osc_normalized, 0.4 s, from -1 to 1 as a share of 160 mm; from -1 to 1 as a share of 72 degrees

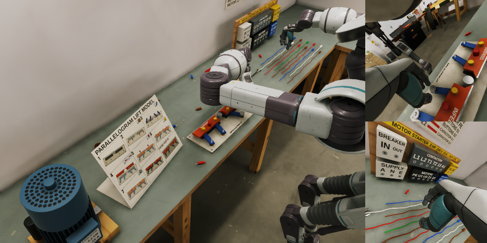R 661 -738 157, 0 0 -100, 77 -63 1, 38, tips 21 28 154, 34 87 154, 9 87 154. L 576 -91 93, 1 0 -100, 88 -47 1, 22, tips 22 -37 153, 34 -79 154, 9 -79 155. Base. Camera 9 1078 1085, 48 -57 -67, -76 -65 0

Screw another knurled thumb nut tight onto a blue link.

[0.000, 0.000, 0.000, 0.000, 0.000, 0.000, 0.36, 0.000, 0.000, 0.000, 0.000, 0.000, 0.000, 0.000, 0.000, 0.000, 0.000, 0.000, 0.000, 0.000, 0.000, 0.000, 0.64, 0.000, 0.000, 0.000, 0.000, 0.000, 0.000, 0.000, 0.000, 0.000, 0.187, -0.340, 0.005]
